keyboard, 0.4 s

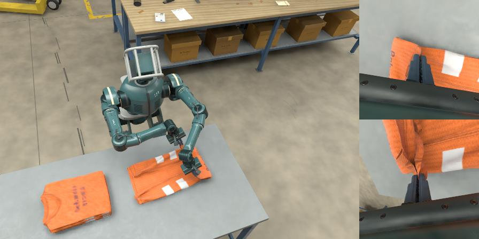R 143 1494 1062, 41 91 6, -84 40 -38, 3. L 232 1497 846, 39 92 0, -85 36 -38, 2. Base. Camera 2407, 7 76 64, 100 -9 0

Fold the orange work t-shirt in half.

R> x2 L> x2 B 0 -22 0.0
